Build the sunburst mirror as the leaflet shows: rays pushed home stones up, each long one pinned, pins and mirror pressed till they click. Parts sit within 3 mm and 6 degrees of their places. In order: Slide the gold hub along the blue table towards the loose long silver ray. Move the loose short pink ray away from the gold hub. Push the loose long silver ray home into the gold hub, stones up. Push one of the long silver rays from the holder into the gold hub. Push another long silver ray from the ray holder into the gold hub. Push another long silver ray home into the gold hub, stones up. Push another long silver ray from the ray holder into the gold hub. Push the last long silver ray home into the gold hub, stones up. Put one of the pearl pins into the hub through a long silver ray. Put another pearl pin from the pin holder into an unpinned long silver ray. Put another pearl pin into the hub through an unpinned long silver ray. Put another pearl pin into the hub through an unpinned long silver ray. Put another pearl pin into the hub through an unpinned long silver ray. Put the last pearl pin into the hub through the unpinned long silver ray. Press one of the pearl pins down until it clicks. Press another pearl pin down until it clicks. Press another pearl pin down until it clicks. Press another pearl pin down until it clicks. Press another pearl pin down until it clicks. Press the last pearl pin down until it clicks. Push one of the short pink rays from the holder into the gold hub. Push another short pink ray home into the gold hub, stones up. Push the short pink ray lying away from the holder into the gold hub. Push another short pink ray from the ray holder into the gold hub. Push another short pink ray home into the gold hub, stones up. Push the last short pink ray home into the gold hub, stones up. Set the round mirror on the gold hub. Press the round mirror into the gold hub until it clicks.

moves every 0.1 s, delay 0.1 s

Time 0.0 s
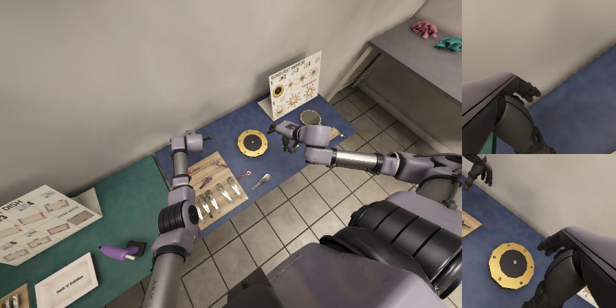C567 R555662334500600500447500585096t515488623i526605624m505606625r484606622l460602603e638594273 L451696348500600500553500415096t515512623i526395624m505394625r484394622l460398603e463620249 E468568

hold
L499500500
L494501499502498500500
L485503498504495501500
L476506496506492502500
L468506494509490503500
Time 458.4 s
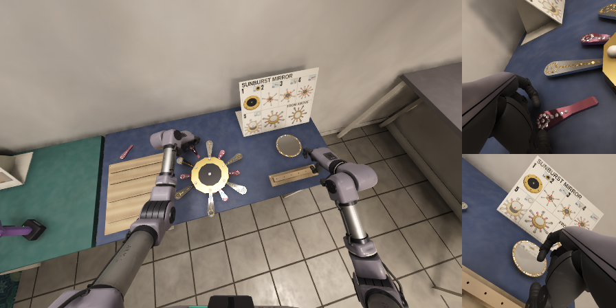C567 R587663309496599513474487596020t516522608i523571609m505543574r489540566l473538560e603640202 L443698346500600500435500424023t516480608i523427610m505457574r489460566l473462559e440637251 E500566

hold
hold
L500501499
L500502500
L500503500501500500500
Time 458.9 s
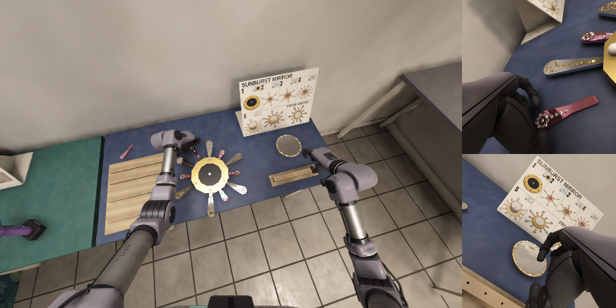C567 R587663309496599513474487596020t516522608i523571609m505543574r489540566l473538560e603640202 L443699346500600500435500424023t516480608i523427610m505457574r489460566l473462559e440637252 E500566

L500502500
L500503499
L500504499
L500500500
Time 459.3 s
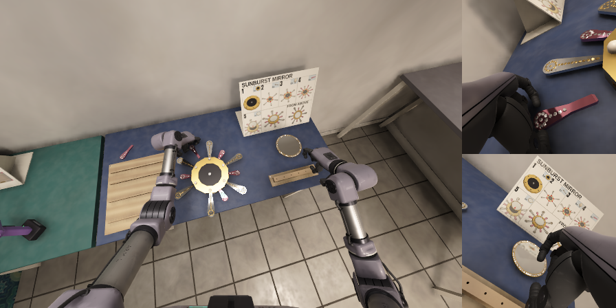C567 R587663309496599513474487596020t516522608i523571609m505543574r489540566l473538560e603640202 L443699346500600501435501424023t516480608i523427609m505457574r489460566l473462559e440637251 E500566

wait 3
Li500499500
hold
Lt500497500i500502500
Lt500494500i500505500
Lt500495500
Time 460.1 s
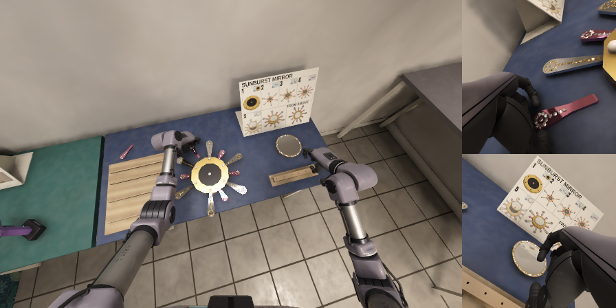C567 R587663309496599513474487596020t516522608i523571609m505543574r489540566l473538560e603640202 L443699346500600501435500424022t516480608i523427609m505457574r489460566l473462559e440637252 E500566

Li500505500
Li500505500
Li500505500
Lt500498500i500505500
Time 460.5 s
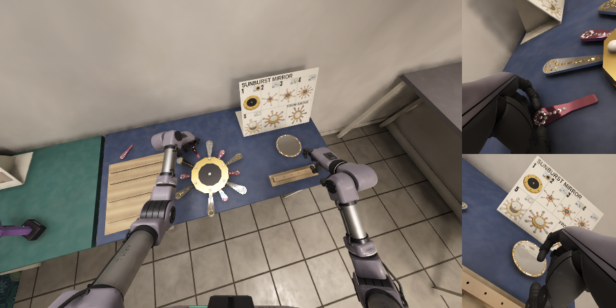C567 R587663309496599513474487596020t516522608i523571609m505543574r489540566l473538560e603640202 L443699346500600500435500424014t516475608i523434609m505457574r489460566l473462559e440637252 E500566

L500501499t500498499i500503499
Lt501491496i500508495m500500497r500500497l500500498
L500502499t502484493i499514491
Lt502484494i499514492m500500497r500500497l500500497
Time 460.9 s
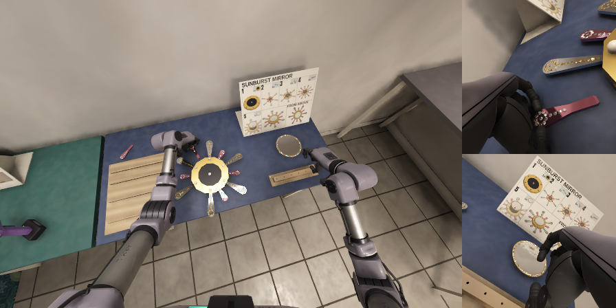C567 R587663309496599513474487596020t516522608i523571609m505543574r489540566l473538560e603640202 L443700346500600500435500424012t515474608i522437609m505457573r489460565l473462559e440637251 E500566

Lt502482494i498517492m500500497r500500497
L500502500m500500497r500500497l500500498
Lt503482493m500500497r500500497l500500498
Lm500500497r500499497l500500498
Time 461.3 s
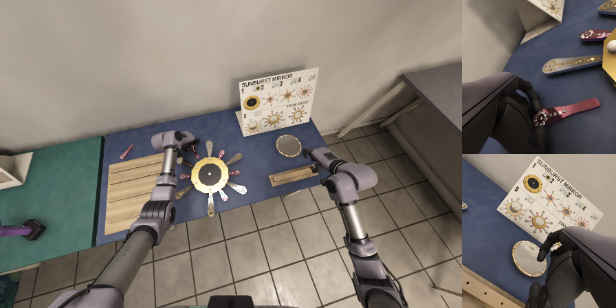C567 R587663309496599513474487596020t516522608i523571609m505543574r489540566l473538560e603640202 L443699346500600501435500424012t515473608i522437609m505457569r489460561l473462556e440637251 E500566

hold
Lm500500497r500499498l500499498
L500499500
L500493499m500499498r500499498l500499498
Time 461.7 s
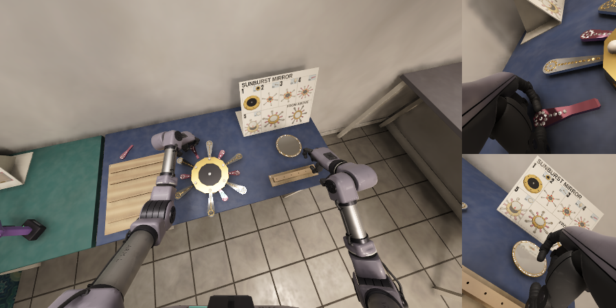C567 R587663309496599513474487596020t516522608i523571609m505543574r489540566l473538560e603640202 L443699346500600501435500424012t514473608i522437609m505457566r488459558l473462553e440637251 E500566

L500486500
L499480500
L500474500t505481491i499516490m500499499r500499499l500499499
L500473500
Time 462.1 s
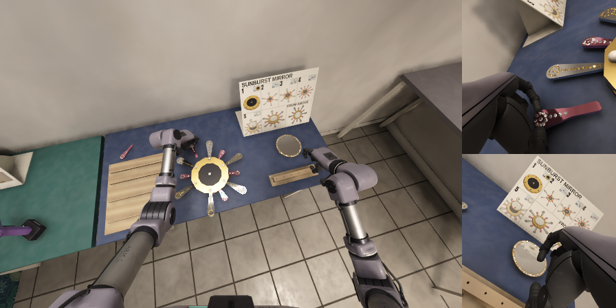C567 R587663309496599513474487596020t516522608i523571609m505543574r489540566l473538560e603640202 L443694346500600501435500424012t514474609i522438610m505456564r488458556l472461552e440638250 E500566

L500475500
L501485498499501500500
L503495496499502500500
L505504494500502500500
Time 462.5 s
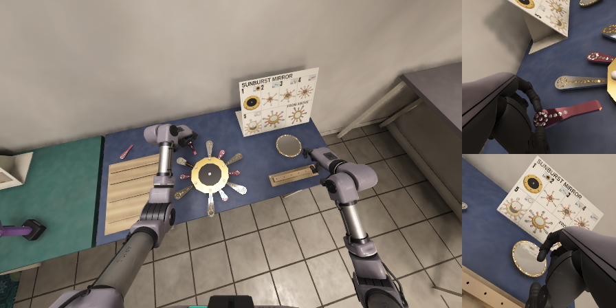C567 R587663309496599513474487596020t516522608i523571609m505543574r489540566l473538560e603640202 L443684345500600500434500425012t514474609i522437610m505455563r488457555l472460551e439638250 E500566

L506509493500502499500
L505508494499502499500
L502504497
L501502499500501500500
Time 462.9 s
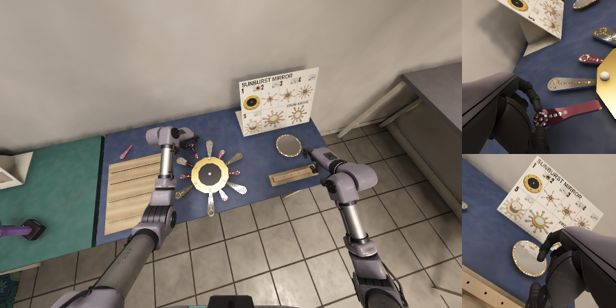C567 R587663309496599513474487596020t516522608i523571609m505543574r489540566l473538560e603640202 L445686343501600500432500427012t514474609i522437610m505455563r488457555l472460551e440639248 E500566

hold
hold
hold
L500505500500497501500
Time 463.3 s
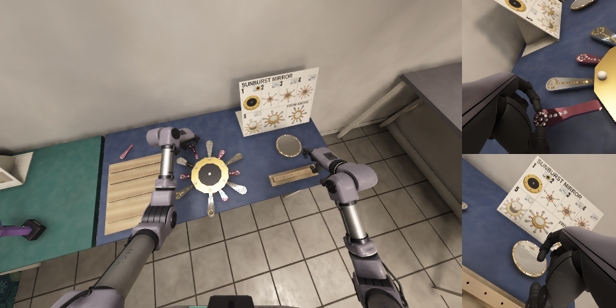C567 R587663309496599513474487596020t516522608i523571609m505543574r489540566l473538560e603640202 L446687342501600500431500427012t514474609i522437610m505455563r488457555l472460551e440640248 E500566

L499510500500494501500
L500515499500492501500
L499518499499491502500
L500516500
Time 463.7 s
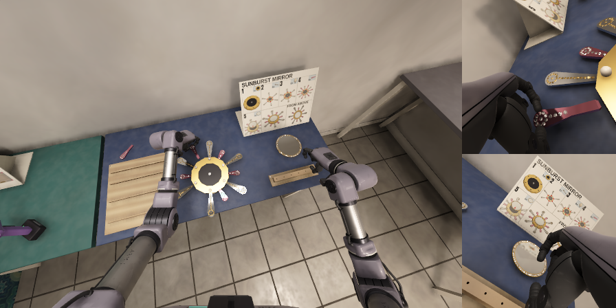C567 R587663309496599513474487596020t516522608i523571609m505543574r489540566l473538560e603640202 L445692342499600499438499421012t514474609i522437610m505455563r488457555l472460551e442641246 E500566

L500512500500498500500
L500506500
hold
hold
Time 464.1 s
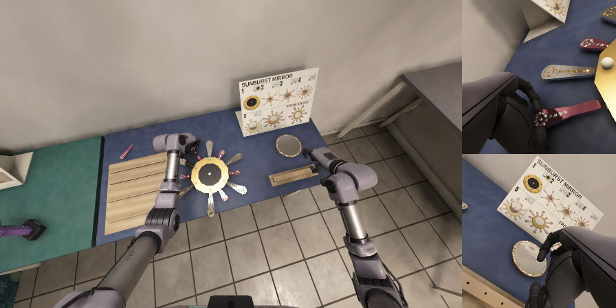C567 R587663309496599513474487596020t516522608i523571609m505543574r489540566l473538560e603640202 L445697342499600499441498419012t514474609i522437610m505455563r488457555l472460551e443641246 E500566

hold
hold
L500499499501500501500
L501498497502499502500
L502499496
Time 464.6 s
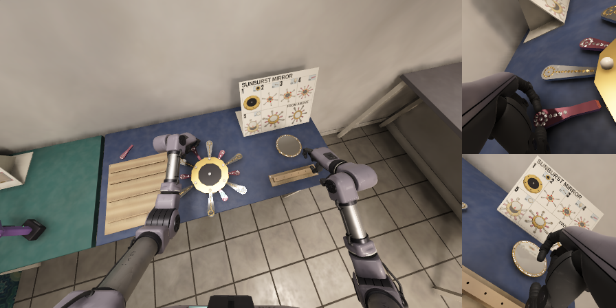C567 R587663309496599513474487596020t516522608i523571609m505543574r489540566l473538560e603640202 L445696342497600500441498419012t514474609i522437610m505455563r488457555l472460551e443641245 E500566

L502500497
L502499498
L502500498
L502501496
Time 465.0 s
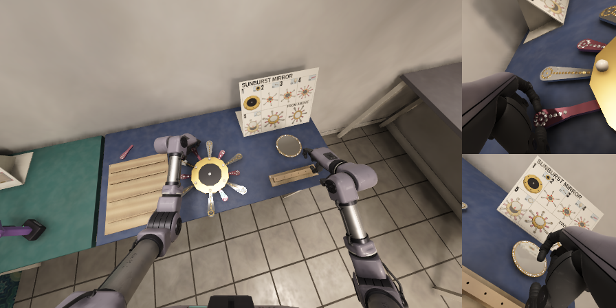C567 R587663309496599513474487596020t516522608i523571609m505543574r489540566l473538560e603640202 L446696341497600501442499419012t514474609i522437610m505455563r488457555l472460551e444643243 E500566

L503500496
L503500496
L503500495t506481491i499516491
L503500495
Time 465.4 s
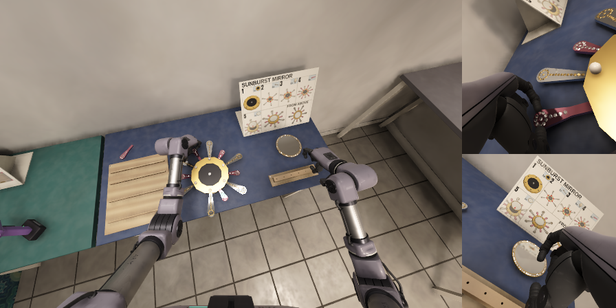C567 R587663309496599513474487596020t516522608i523571609m505543574r489540566l473538560e603640202 L448696339497600500442499419012t514474609i522437610m505455563r488457555l472460551e445643241 E500566

L503500496
L504500496
L504500495
L504500495
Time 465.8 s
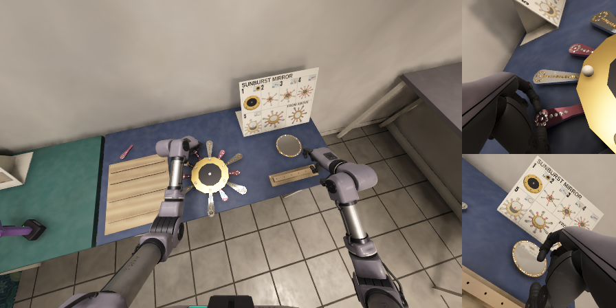C567 R587663309496599513474487596020t516522608i523571609m505543574r489540566l473538560e603640202 L449696337497600501442499419012t515474609i522437610m505455563r488457555l472460551e446645239 E500566

L499500501
hold
L498499503
hold
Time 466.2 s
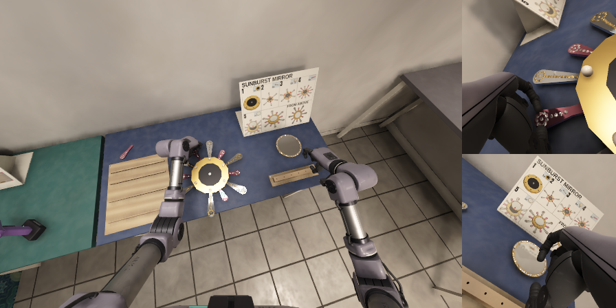C567 R587663309496599513474487596020t516522608i523571609m505543574r489540566l473538560e603640202 L449696337497600501442499419012t516474609i522437610m505455563r488457555l472460551e446645239 E500566

hold
hold
L501500500
L502500499
L502500497
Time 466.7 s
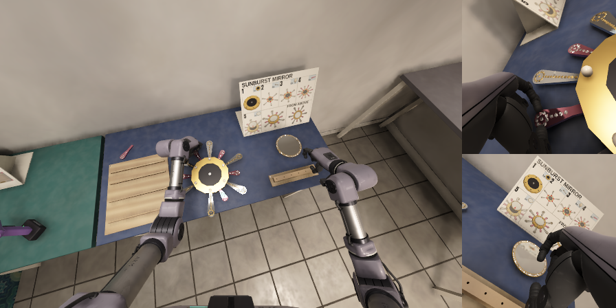C567 R587663309496599513474487596020t516522608i523571609m505543574r489540566l473538560e603640202 L449696337497600500442499419012t516474609i522437610m505455563r488457555l472460551e446645239 E500566

L502500497
L503500497500500499500
L503500497
L503501496
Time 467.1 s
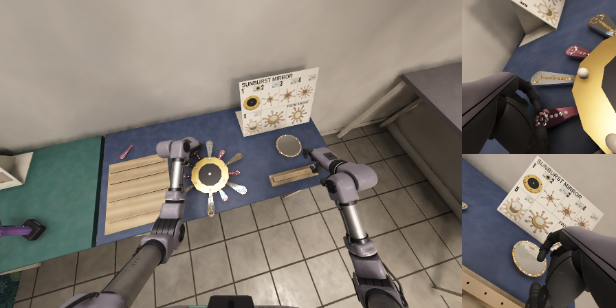C567 R587663309496599513474487596020t516522608i523571609m505543574r489540566l473538560e603640202 L450696336497600501442499419012t516473609i522437610m505455563r488457555l472460551e447645238 E500566

L500500500
L498500502
hold
hold
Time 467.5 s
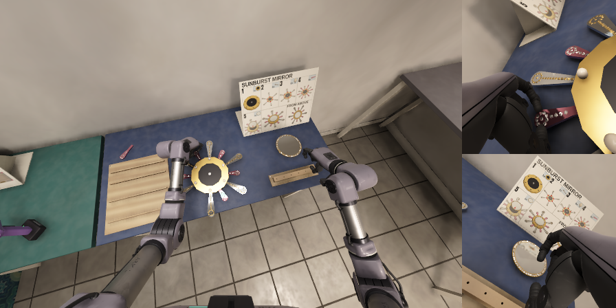C567 R587663309496599513474487596020t516522608i523571609m505543574r489540566l473538560e603640202 L450696336498600500442499419012t516473609i522437610m505455563r488457555l472460551e447645238 E500566

hold
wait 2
L501500499
L502500498
L502500497
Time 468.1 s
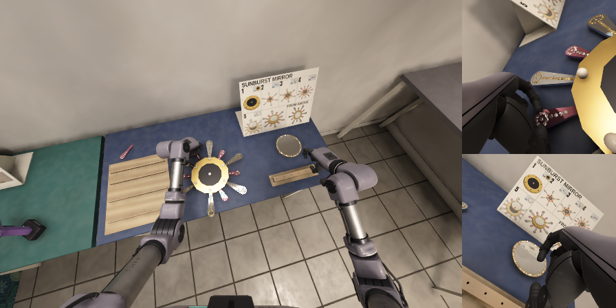C567 R587663309496599513474487596020t516522608i523571609m505543574r489540566l473538560e603640202 L450696335498600501442499419012t516473609i522437610m505455563r488457555l472460551e447645238 E500566

L502500497
L503501497
L503501497
L502500497
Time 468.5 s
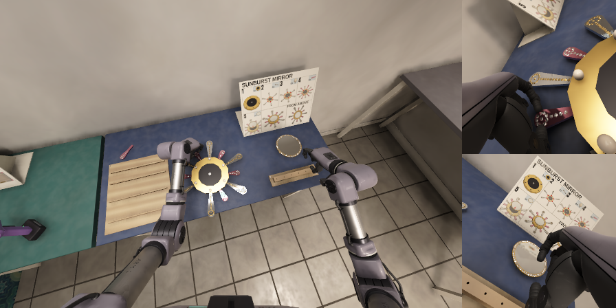C567 R587663309496599513474487596020t516522608i523571609m505543574r489540566l473538560e603640202 L451696334498600500442499419012t516473609i522437610m505455563r488457555l472460551e448646237 E500566

hold
L501500499
hold
L501500499499500500500
hold
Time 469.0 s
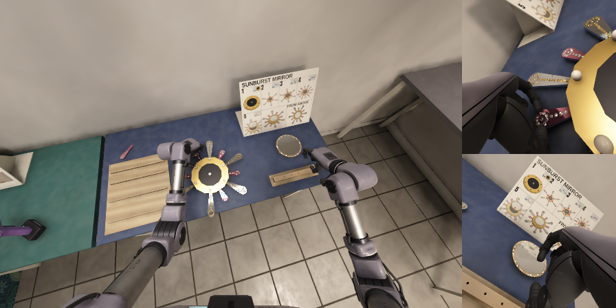C567 R587663309496599513474487596020t516522608i523571609m505543574r489540566l473538560e603640202 L451696334497600500442499419012t516473609i522437610m505455563r488457555l472460551e448646236 E500566

L500500500500500500500
hold
hold
hold
hold
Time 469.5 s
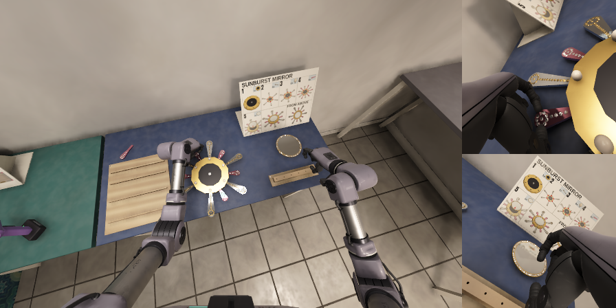C567 R587663309496599513474487596020t516522608i523571609m505543574r489540566l473538560e603640202 L451696334497600500442499419012t516473609i522437610m505455563r488457555l472460551e448646236 E500566

hold
Lt503487495i499512494
Lt501497499i500503499
Lt500501500i500499500
hold
Lt500501500i500498500
Lt500503500i500496500m500501503r500501503l500501502
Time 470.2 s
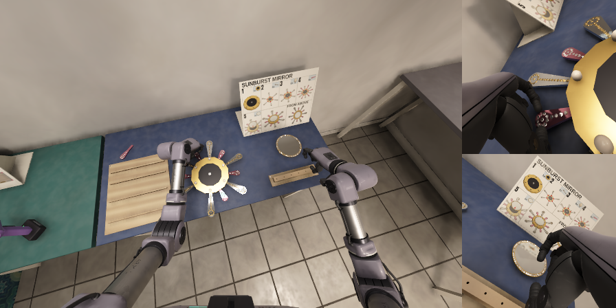C567 R587663309496599513474487596020t516522608i523571609m505543574r489540566l473538560e603640202 L451696334497600500442499419014t516474609i522436610m505455563r488457555l472460551e448646236 E500566

Lt500505500i501493500m500501506r500502506l500502505
Lr500502508l501502506
Lt500501500m500500506r500501506l500501505
Lm500500505r500501504l500500504
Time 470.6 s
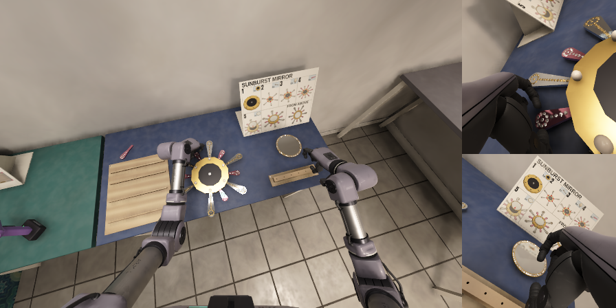C567 R587663309496599513474487596020t516522608i523571609m505543574r489540566l473538560e603640202 L451696334497600500442499419021t516479609i523430610m505456569r489459562l473462556e448646236 E500566

L500499500m500501505l500500502
L500494500r500500502
L500487500m500500501r500500501l500500501
L500479500
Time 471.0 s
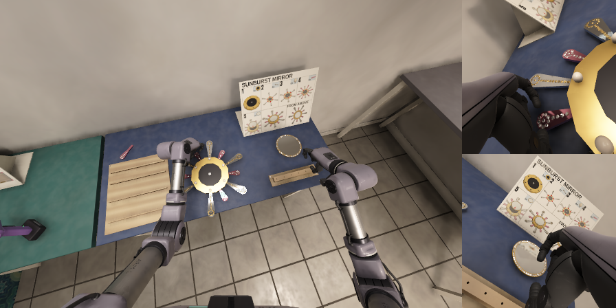C567 R587663309496599513474487596020t516522608i523571609m505543574r489540566l473538560e603640202 L451694334497600500442499419020t516478609i523429610m505457574r489460566l473462559e448646236 E500566

L500475500
L500479500
L500486500
hold
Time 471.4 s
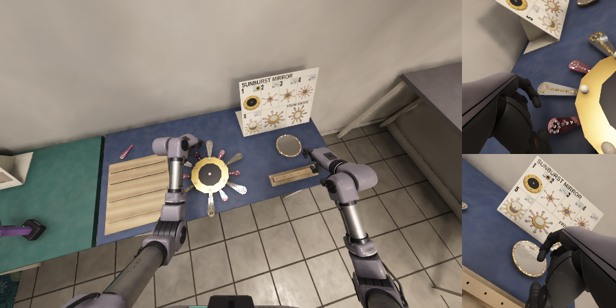C567 R587663309496599513474487596020t516522608i523571609m505543574r489540566l473538560e603640202 L451685334497600500442499419020t516478609i523429610m505456574r489460566l473462560e448646237 E500566

hold
L500500500
hold
L498500500500499500500t500502500i500498500
L490500499500495500500
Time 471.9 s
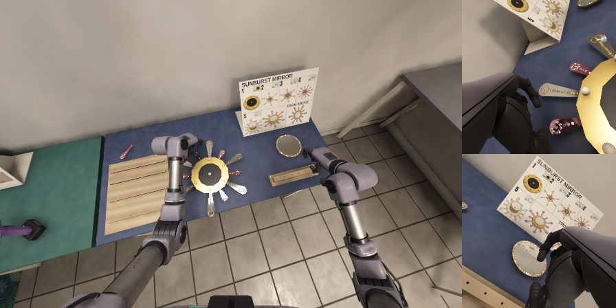C567 R587663309496599513474487596020t516522608i523571609m505543574r489540566l473538560e603640202 L451684334497600500442499419020t516478609i523429610m505456574r489460566l473462560e448646237 E500566

L477500498500488500500
L459500496500479500500
L447500495500472499500
L440501495500468499500
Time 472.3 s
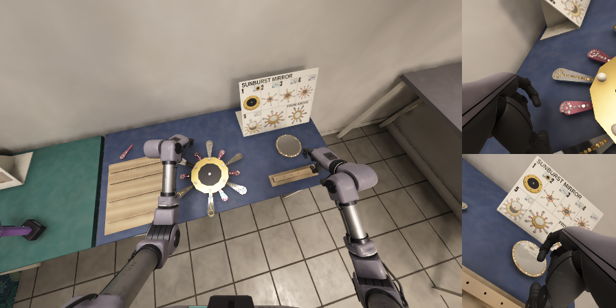C567 R587663309496599513474487596020t516522608i523571609m505543574r489540566l473538560e603640202 L437684332498600499463499407023t516480609i523427610m505456574r489460566l473462560e443647234 E500566

L438500495500467500500
L437500495500467500500
L436501494500466500500
L435500495501466501500
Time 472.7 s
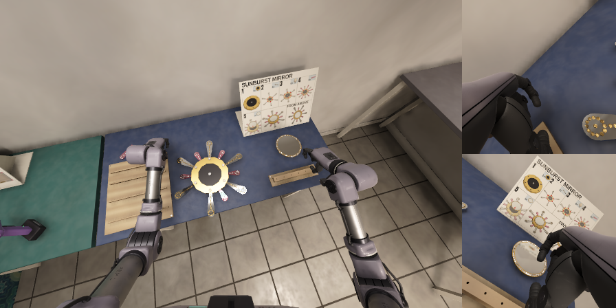C567 R587663309496599513474487596020t516522608i523571609m505543574r489540566l473538560e603640202 L410684330500600498513498401023t516480609i523427610m505456574r489460566l473462560e429648228 E500566

L438500495501467501500
L437500495500466501500
L436500495500466500500
L436500495501466500500
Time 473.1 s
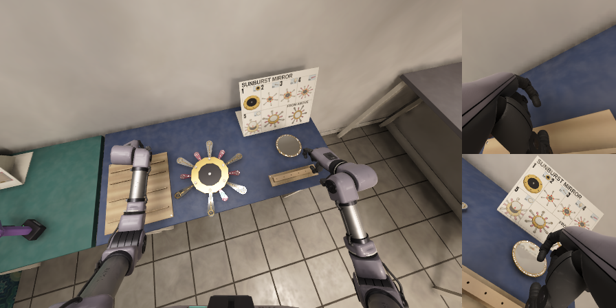C567 R587663309496599513474487596020t516522608i523571609m505543574r489540566l473538560e603640202 L382684328500600499560499420023t516480609i523427610m505456574r489460566l473462560e417644228 E500566

L437500494500467501500
L439500494500467501500
L447500496500471501500
L462500497500479501500
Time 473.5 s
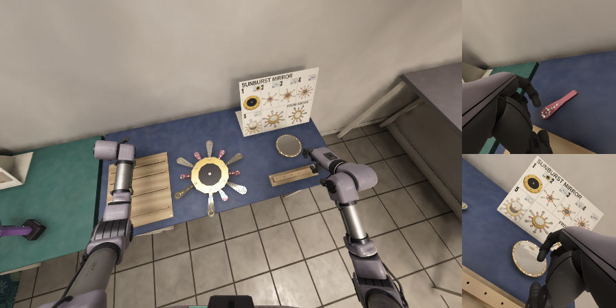C567 R587663309496599513474487596020t516522608i523571609m505543574r489540566l473538560e603640202 L355684325501600501591500459023t516480609i523427610m505456574r489460566l473462560e408637236 E500566

L478500498499488501500
L490501498499494500500
hold
hold
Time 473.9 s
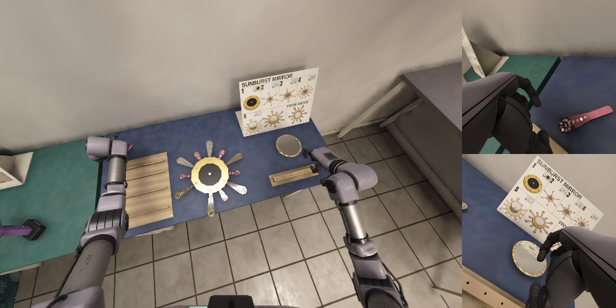C567 R587663309496599513474487596020t516522608i523571609m505543574r489540566l473538560e603640202 L346684324501600500597499474023t516480609i523427610m505456574r489460566l473462560e405632243 E500566

hold
hold
L502509504
L503518508500501501500
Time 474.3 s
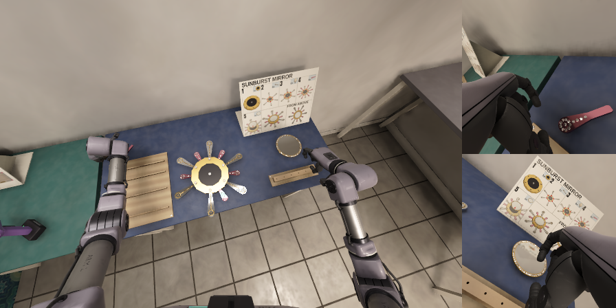C567 R587663309496599513474487596020t516522608i523571609m505543574r489540566l473538560e603640202 L346684324500600500597500474023t516480609i523427610m505456574r489460566l473462560e405632243 E500566

L503523512
L502525511
L502523507
L502518502
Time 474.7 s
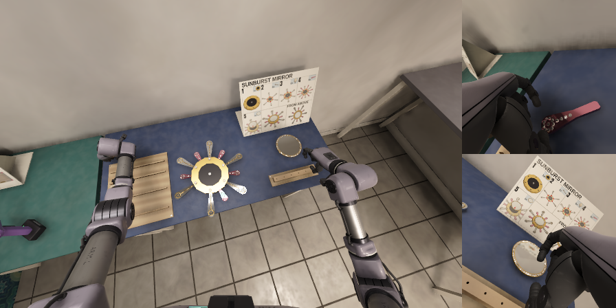C567 R587663309496599513474487596020t516522608i523571609m505543574r489540566l473538560e603640202 L347695329500600500596500473023t516480609i523427610m505456574r489460566l473462560e410628251 E500566

L500510499
L500503500
hold
L500500500
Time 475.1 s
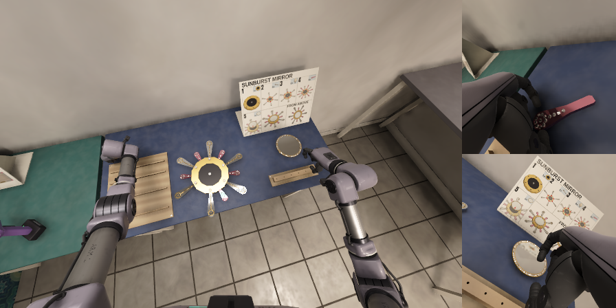C567 R587663309496599513474487596020t516522608i523571609m505543574r489540566l473538560e603640202 L347699329500600500596500473023t516480609i523427610m505456574r489460566l473462560e411626254 E500566

hold
L499501499
L498502499
L498503499
L498503500
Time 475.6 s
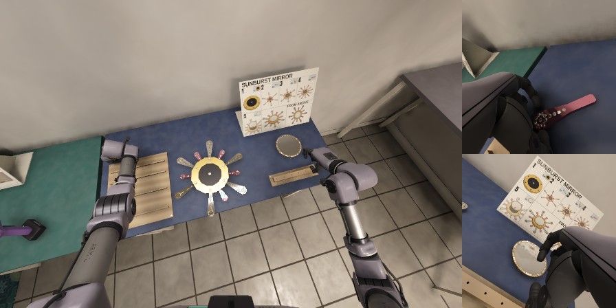C567 R587663309496599513474487596020t516522608i523571609m505543574r489540566l473538560e603640202 L347699329500600500596500473023t516480609i523427610m505456574r489460566l473462560e411626255 E500566

L498503500
L501500500i500499500
hold
L501500499
